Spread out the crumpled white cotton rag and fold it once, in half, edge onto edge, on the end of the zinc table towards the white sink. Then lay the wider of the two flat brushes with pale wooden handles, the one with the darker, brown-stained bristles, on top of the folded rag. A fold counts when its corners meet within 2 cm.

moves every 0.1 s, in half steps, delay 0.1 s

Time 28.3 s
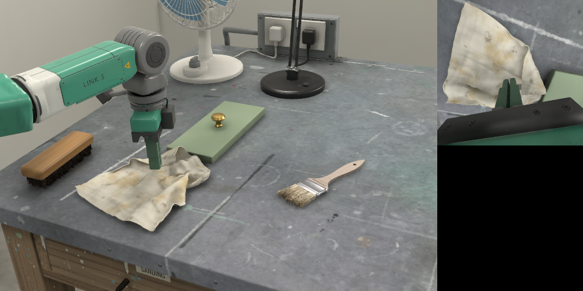C529 R461632479500600503508497600003e397571418

R501534506
R500518503
hold
hold
hold
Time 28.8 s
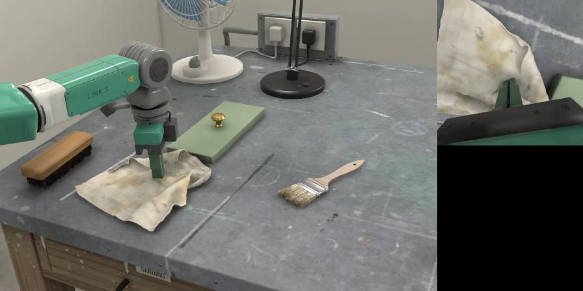C529 R461637480500600503507497600003e398574420

hold
R506504502500490500540
R515502504500480500540
R519502502502472501540
R516502502503472500540
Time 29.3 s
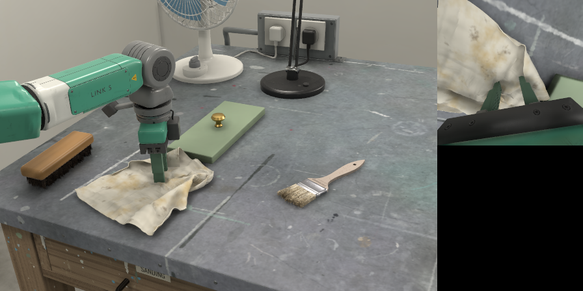C529 R463637481500600503500497600049e399573420

R510502500501472498540
R507504501500472500533
R504504498502474501500
R503500500502476501500e506488499
R498480499500478500500
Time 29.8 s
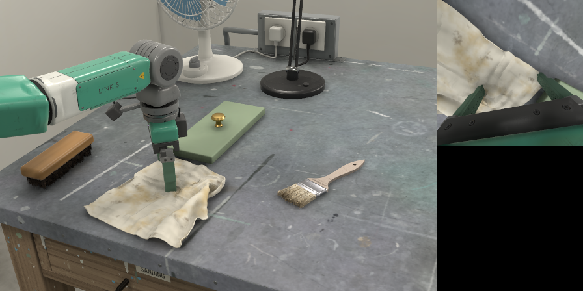C529 R466637481499600502478497598110e402571421

R499458494498478499500
R501430476497472498500
R500418454497466498500e489446469
R499412436498462499500e479440461
R498414425499462502500e472438458
